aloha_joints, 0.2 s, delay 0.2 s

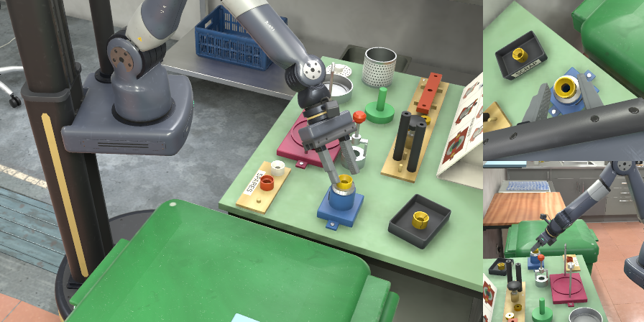R joints 25 39 93 -63 21 -98, 547 -312 953, 40 -53 -75, -80 -60 0, 43. Torso joints 510. Base. Camera 387 -1291 1768, -4 78 -63, 100 6 0
[0.435, 0.680, 1.618, -1.092, 0.361, -1.704, 0.39, 0.510, 0.000, 0.000, 0.000]

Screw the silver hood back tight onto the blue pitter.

[0.404, 0.604, 1.567, -0.632, 0.483, -2.002, 0.92, 0.510, 0.000, 0.000, 0.000]
